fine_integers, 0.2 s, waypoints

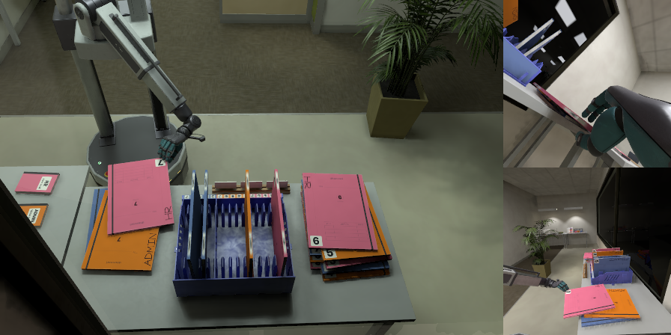R 623 209 26, 65 -52 -55, 43 -35 83, 26, tips 15 27 122, 21 68 123, 4 68 122, -13 68 120, -27 70 108. Base. Camera 1842 262 1359, -63 17 -76, 22 97 3
62261,20906,2630,19855,9495,5116,2643,1465,2695,12199,2107,6832,12278,429,6843,12243,-1271,6818,11973,-2747,7042,10777,0,0,0

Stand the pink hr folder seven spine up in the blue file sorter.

64813,18880,2633,19887,9522,5116,2598,1454,2737,12208,2105,6835,12277,431,6858,12248,-1274,6814,11976,-2756,7036,10778,-6,-4,0
